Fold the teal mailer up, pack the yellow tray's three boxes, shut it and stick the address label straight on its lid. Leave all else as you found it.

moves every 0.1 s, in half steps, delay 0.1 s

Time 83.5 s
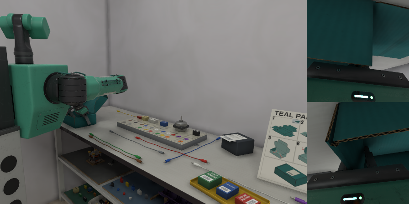C511 R384613626531590531430500571032e447535571 L343614667541582540430500571002e240546602

R517488488507500495500 L502506498
R513490491505500494500
hold
hold
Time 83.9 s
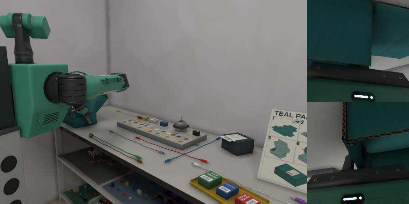C511 R386611625534588534430500571018e448533571 L343614667542582540430501571002e241545602

R502496498504500496500 L498504500502500500528
R502496498507500495500
R502494498
R500496500500500498490 L500502498
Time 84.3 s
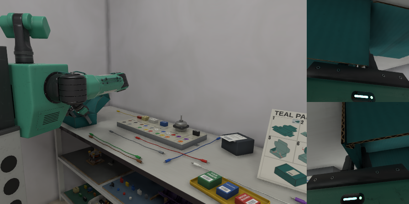C511 R386611625537586536430500571017e448533571 L343614667541582540430500571030e241545602

R498496502500500500500 L500500498
L498496496
R496498502 L489476487
R496502500 L478452476
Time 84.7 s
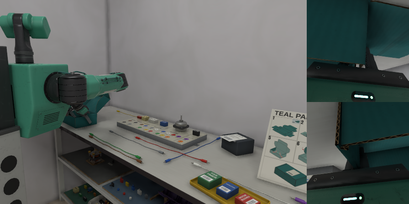C511 R386611626537586536430500571009e447533571 L342612666541582540430500572030e239544601

R498508498 L467434467
R500514498 L465428462
R500524498 L471440467
R502536496 L480458478
